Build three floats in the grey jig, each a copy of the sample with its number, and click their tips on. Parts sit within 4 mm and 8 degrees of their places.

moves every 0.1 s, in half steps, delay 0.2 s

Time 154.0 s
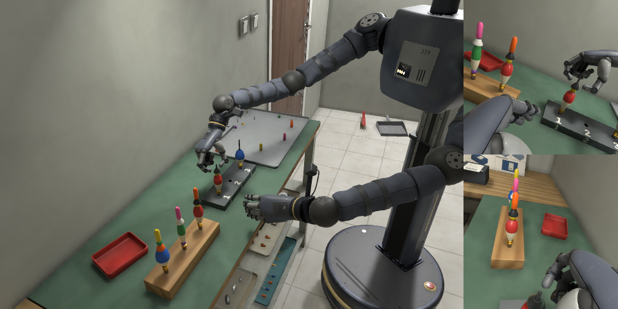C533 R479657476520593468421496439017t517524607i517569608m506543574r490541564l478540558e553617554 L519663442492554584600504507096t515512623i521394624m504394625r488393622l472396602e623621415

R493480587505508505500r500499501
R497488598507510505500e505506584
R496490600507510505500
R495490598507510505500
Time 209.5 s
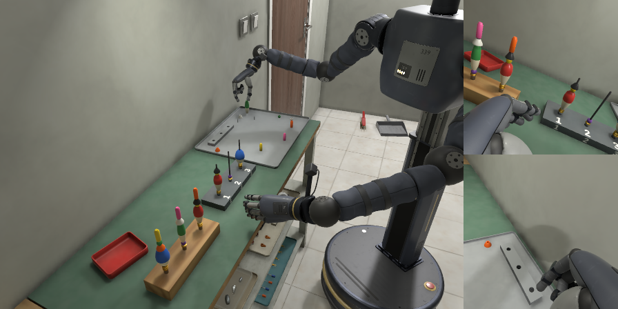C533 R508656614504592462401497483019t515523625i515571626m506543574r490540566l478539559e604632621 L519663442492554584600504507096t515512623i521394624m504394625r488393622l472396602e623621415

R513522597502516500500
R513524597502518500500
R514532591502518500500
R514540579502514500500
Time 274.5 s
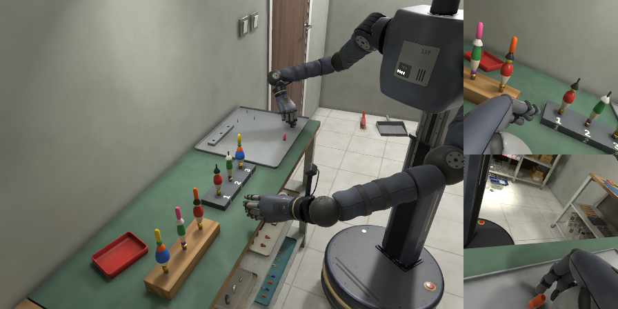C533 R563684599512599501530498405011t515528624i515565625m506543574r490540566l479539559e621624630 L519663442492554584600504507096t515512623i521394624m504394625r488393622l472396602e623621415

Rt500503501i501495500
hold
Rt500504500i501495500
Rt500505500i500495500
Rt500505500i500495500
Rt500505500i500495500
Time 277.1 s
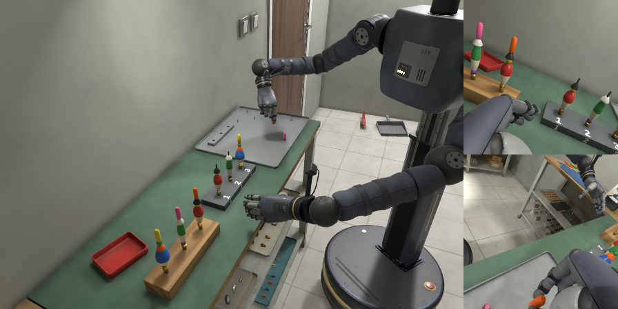C533 R534659562513599498502498400001t515534624i516557626m506545563r490543556l478542551e591624621 L519663442492554584600504507096t515512623i521394624m504394625r488393622l472396602e623621415

R439464420498520502500
R439466420498518502500
R438466418498518502500
R438464418498520502500
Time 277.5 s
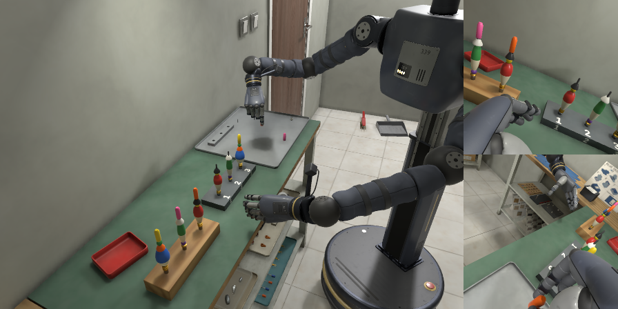C533 R520651544513599496488498401001t515534624i516557626m506545563r490543556l478542551e576625609 L519663442492554584600504507096t515512623i521394624m504394625r488393622l472396602e623621415

R438464418500520500500
R438464418500518500500
R438464418498518502500
R439466420498518502500
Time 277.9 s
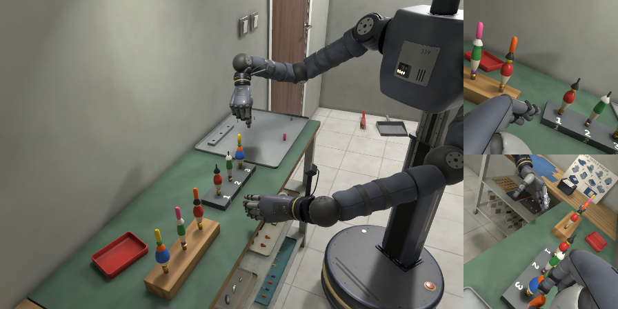C533 R507643526512599495474498404001t515534624i516557625m506545563r490543556l478542551e563623592 L519663442492554584600504507096t515512623i521394624m504394625r488393622l472396602e623621415

R439466420500518502500
R438466418500518502500
R438468416500520502500
R438474416500520502500
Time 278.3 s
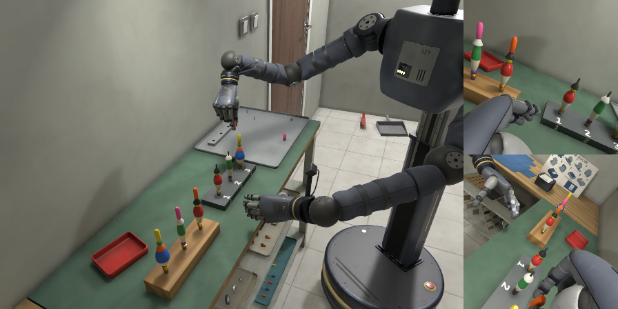C533 R493635508511599493461498408001t515534624i516557625m506545563r490543556l478542551e553617574 L519663442492554584600504507096t515512623i521394624m504394625r488393622l472396602e623621415

R438488416500520502500
R441508419500520502500
R455532431500518502500
R480554447500514502500
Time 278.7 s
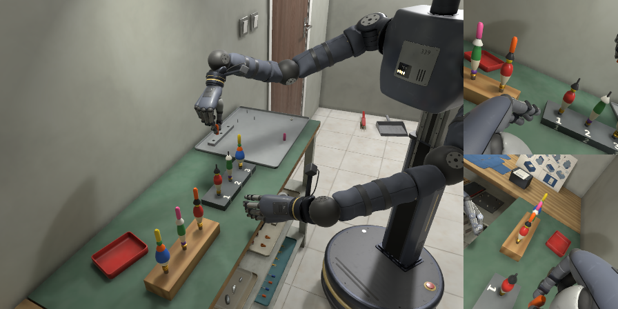C533 R479631490510599492447498415001t515534624i516557626m506545563r490543556l478542551e548606554 L519663442492554584600504507096t515512623i521394624m504394625r488393622l472396602e623621415

R503558463500510502500
R520548474
R519528482
R509512492498500502500
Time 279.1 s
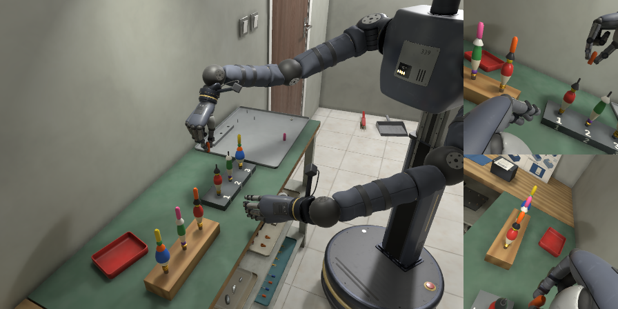C533 R476641479509599491439499420001t515534624i516557625m506545563r490543556l478542551e550608547 L519663442492554584600504507096t515512623i521394624m504394625r488393622l472396602e623621415

R502502498
hold
hold
R507502495
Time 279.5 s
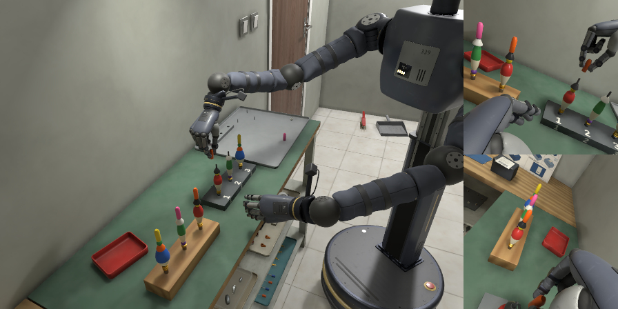C533 R477644477508599490439497421001t515534624i516557625m506545563r490543556l478542551e550610547 L519663442492554584600504507096t515512623i521394624m504394625r488393622l472396602e623621415

R514504489
R516506487
R514506487
R511508492
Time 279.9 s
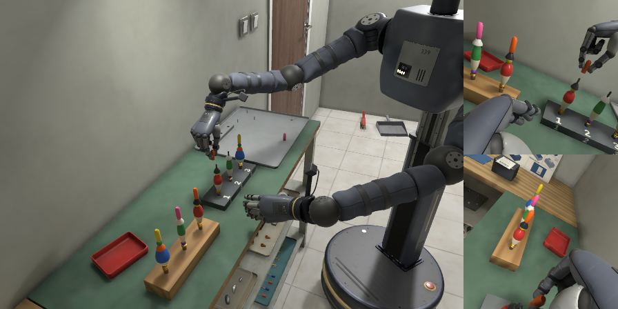C533 R479644476508599490439497421001t515534624i516557625m506545563r490543556l478542551e551611547 L519663442492554584600504507096t515512623i521394624m504394625r488393622l472396602e623621415

R506510497
R500512500
R500512500
R500510500
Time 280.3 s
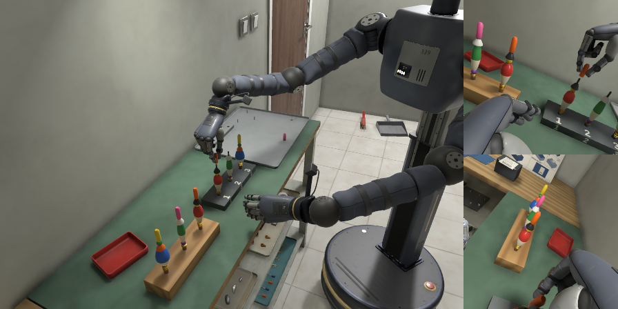C533 R481647474508599490439497420001t515534624i516557625m506545563r490543556l478542551e552613547 L519663442492554584600504507096t515512623i521394624m504394625r488393622l472396602e623621415

R500508500
hold
hold
hold
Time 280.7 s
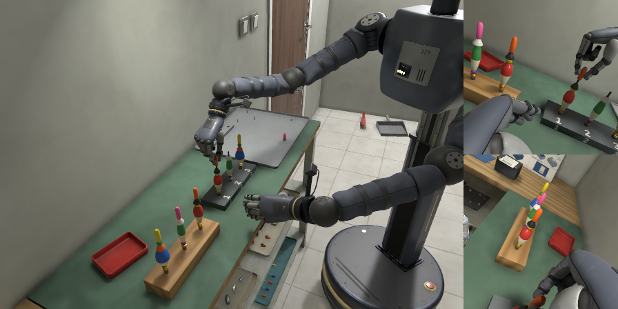C533 R481648474508599490439497421001t515534624i516557625m506545563r490543556l478542551e552613547 L519663442492554584600504507096t515512623i521394624m504394625r488393622l472396602e623621415

R500504500t502515495i502487495m500500501
R500506500t503520493i503482493
R500510500
R500512502m500500499
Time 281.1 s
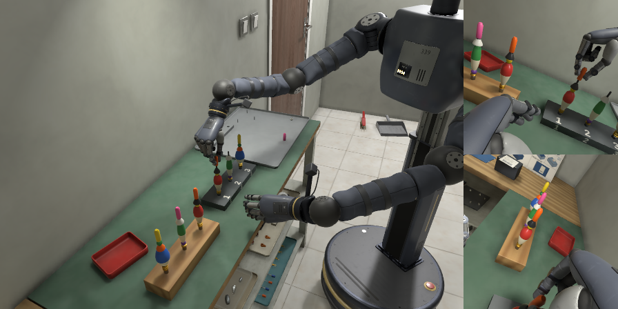C533 R481649474508599490439497421001t515535624i516556625m506545563r490543556l478542551e552614547 L519663442492554584600504507096t515512623i521394624m504394625r488393622l472396602e623621415

R500516502
R500516500
R500512500
hold
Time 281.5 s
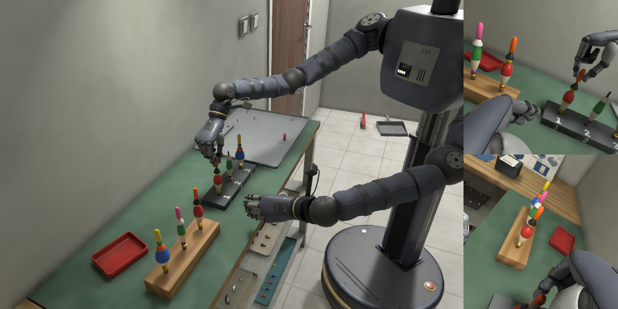C533 R481650474508599490439497420000t516536624i516557626m506545563r490543556l478542551e552614547 L519663442492554584600504507096t515512623i521394624m504394625r488393622l472396602e623621415

R500508502
R500504500
R498504500
hold
hold
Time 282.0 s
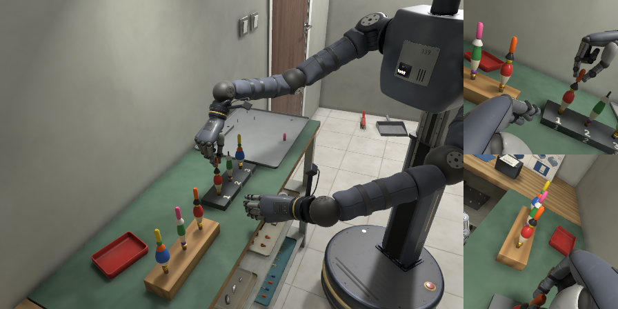C533 R481650474508599490439497420000t516536624i516557626m506545563r490543556l478542551e552614547 L519663442492554584600504507096t515512623i521394624m504394625r488393622l472396602e623621415

hold
Rt501509497i502490496
Rt500501500i500499500
Rt500499500i500501500
Rt500497500i499503500
Rt500496500i499503500
Rt500494500i499507500m500500502r500499502l500499501
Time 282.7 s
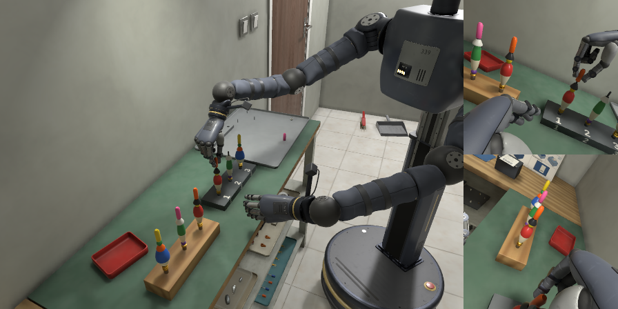C533 R481650474508599490439497420003t515534624i516558626m506545563r490543556l478542551e552614547 L519663442492554584600504507096t515512623i521394624m504394625r488393622l472396602e623621415

R502498500t500496500m500497504r500500504l500499504
Rm500499507r500499503l500499503
Rm500500504r500498506l501499505
Rm500500503r500498505
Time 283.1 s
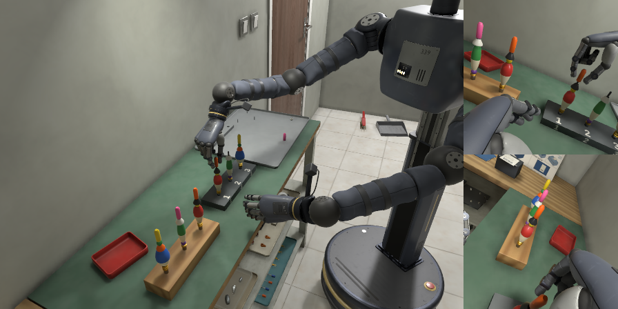C533 R481651474508599490439497420010t515529624i515565626m506543566r490542559l478541554e552614547 L519663442492554584600504507096t515512623i521394624m504394625r488393622l472396602e623621415

R500490500m500500502r500499505l501499504
R500476500m500500502r500500502l500500502
R502466502507500505500m500500502r500500502
R504464501517500513500m500500502r500500501l500500501
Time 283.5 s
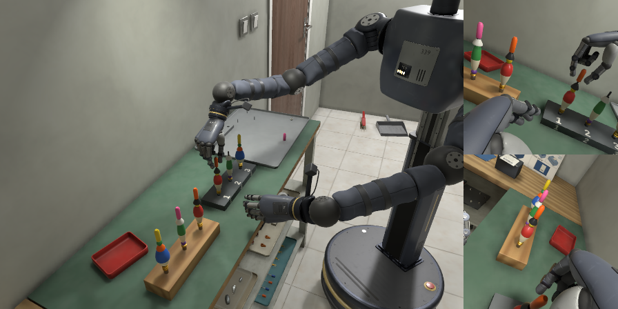C533 R481649474508599490439497421011t515528624i515566626m507543570r490540565l479539558e552613547 L519663442492554584600504507096t515512623i521394624m504394625r488393622l472396602e623621415

R509468506517500515500m500500502
R515478518m500500502
R516492521
R509502517m499501502
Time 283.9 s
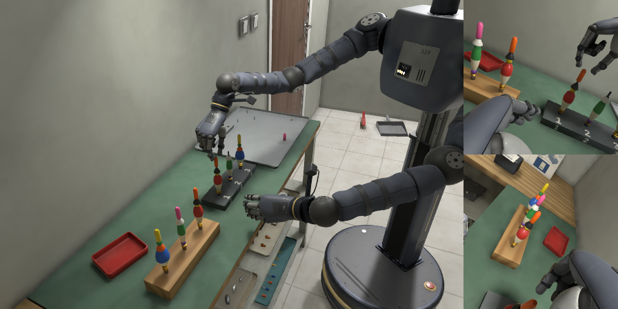C533 R482642476500600500439500420011t515528624i515566626m507543572r490540566l479539560e551613550 L519663442492554584600504507096t515512623i521394624m504394625r488393622l472396602e623621415

R505512507
R502514502m500501501
R502516500
R500520502
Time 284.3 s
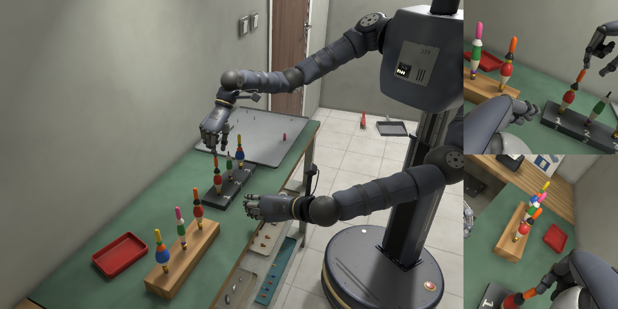C533 R484642479500600500439499420011t515528624i515566626m506543574r490540566l479539560e552615553 L519663442492554584600504507096t515512623i521394624m504394625r488393622l472396602e623621415

R501526506
R501534506i500501500
R501538506i500503500
hold
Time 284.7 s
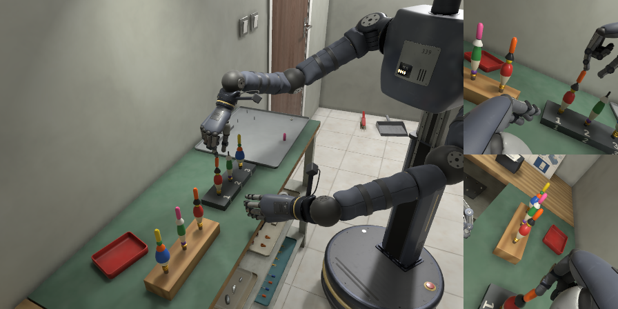C533 R485643479499600498440498420010t515528624i515562625m507544574r490540566l479539560e553616553 L519663442492554584600504507096t515512623i521394624m504394625r488393622l472396602e623621415

R497526505i499507502
R494508501i499510503
R494492499i498511504
R496480499i498509503
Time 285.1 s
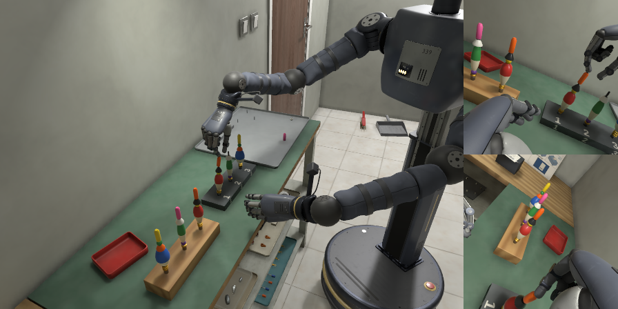C533 R485644479499600498440498420008t515528624i516560623m507544574r490540566l479539560e553616553 L519663442492554584600504507096t515512623i521394624m504394625r488393622l472396602e623621416

R500476500i499503501
R502482500i500497499
Ri501495499
hold
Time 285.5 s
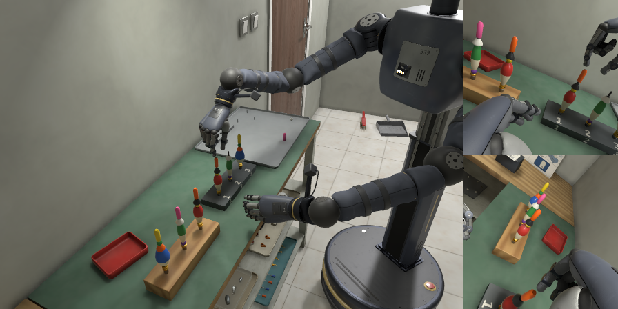C533 R484640479500600500440500420014t515528624i514570627m507544575r490540566l479539560e551614552 L519663442492554584600504507096t515512623i521394624m504394625r488393622l472396602e623621415

hold
hold
R502510502
R502520502
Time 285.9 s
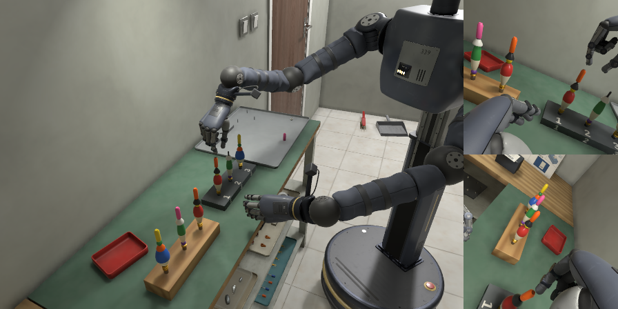C533 R484640479500600500439500420012t515528624i515566626m507544575r490540566l479539560e551614552 L519663442492554584600504507096t515512623i521394624m504394625r488393622l472396602e623621415

R500522500
R498518500
R500516502
R503522504
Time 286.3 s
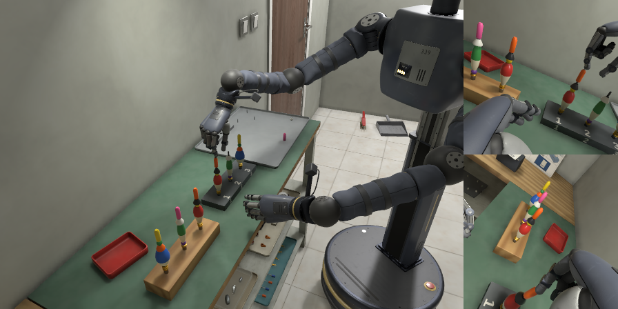C533 R484643479500600500440500420011t515528624i515565626m507544575r490540566l479539560e552615552 L519663442492554584600504507096t515512623i521394624m504394625r488393622l472396602e623621415

R503532506i499502500
R501540506
R501540506i499506501
R499534506i498510503
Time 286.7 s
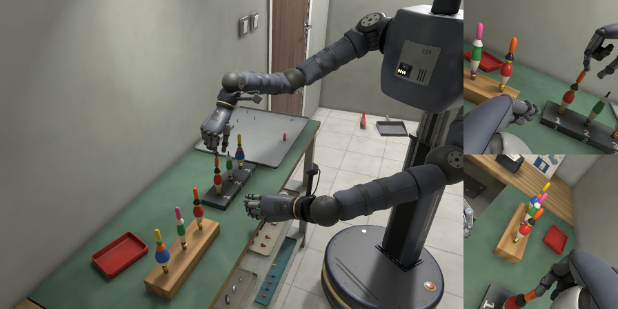C533 R485644479498600498440498420008t515528624i516559623m507544575r490540566l479539560e553617553 L519662442492554584600504507096t515512623i521394624m504394625r488393622l472396602e623621415

R494518503i498512504
R492498499i498514504
R496484499i498513503
R498476500
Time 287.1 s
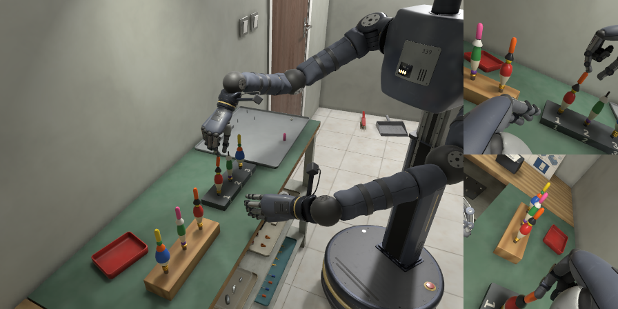C533 R485643479499600499440498420010t515528624i515563625m507544575r490540566l479539560e552616553 L519663442492554584600504507096t515512623i521394624m504394625r488393622l472396602e623621416

R500478500i500499500
Ri501494499
Ri501494499
R500500500
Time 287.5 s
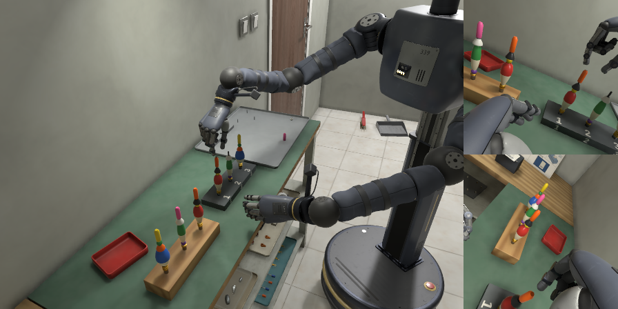C533 R484640479500600500439500420014t515528624i514571626m507544575r490540566l479539560e552614552 L519663442492554584600504507096t515512623i521394624m504394625r488393622l472396602e623621415

Ri500498500
hold
hold
R502510500
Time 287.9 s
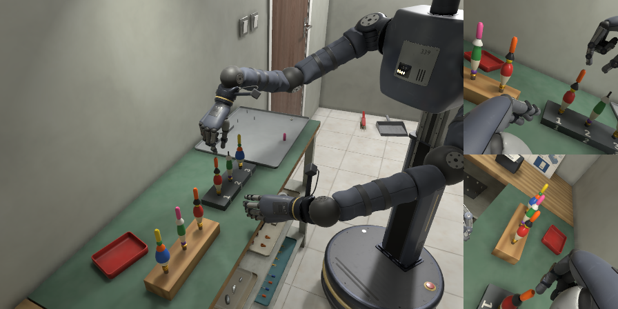C533 R484640479500600500439500420012t515528624i515566626m507544574r490540566l479539560e552614552 L519663442492554584600504507096t515512623i521394624m504394625r488393622l472396602e623621415

R500520500
R500522500
R500518500
R502516502
